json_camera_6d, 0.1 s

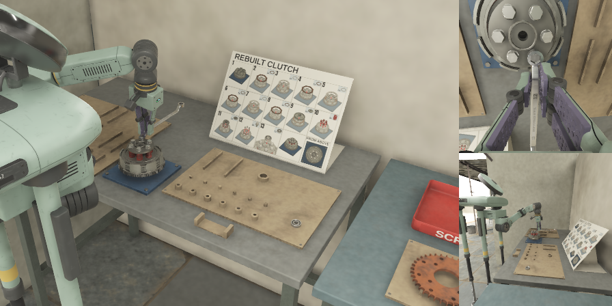R -246 -75 1489, -9 75 66, -86 -39 33, 10. Base. Camera 856, 3 -85 -53
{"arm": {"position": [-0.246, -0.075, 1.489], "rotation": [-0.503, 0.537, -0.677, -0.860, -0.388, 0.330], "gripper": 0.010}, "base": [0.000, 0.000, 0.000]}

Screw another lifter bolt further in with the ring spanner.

{"arm": {"position": [-0.240, -0.071, 1.484], "rotation": [-0.766, 0.408, -0.497, -0.642, -0.517, 0.566], "gripper": 0.000}, "base": [0.000, 0.000, 0.000]}
